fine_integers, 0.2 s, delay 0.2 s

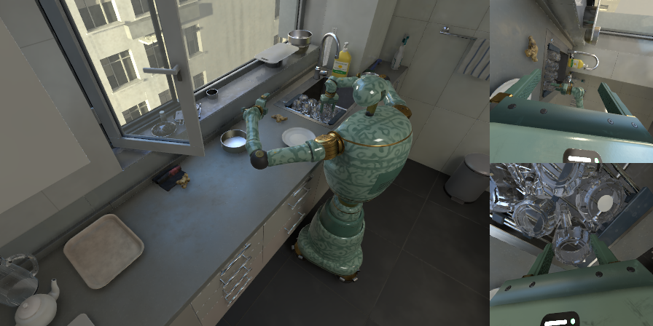R 544 -236 53, -3 0 -100, -37 -93 1, 70. L 550 270 268, 59 -77 -24, 6 -26 96, 110. Base. Camera -602 994 1137, 63 -31 -71, -47 -88 -3
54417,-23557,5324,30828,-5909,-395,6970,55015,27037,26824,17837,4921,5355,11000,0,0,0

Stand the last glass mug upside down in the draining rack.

54333,-23552,3017,30791,-6093,-410,5936,54992,27065,26824,17814,4919,5356,11000,2,-6,-2
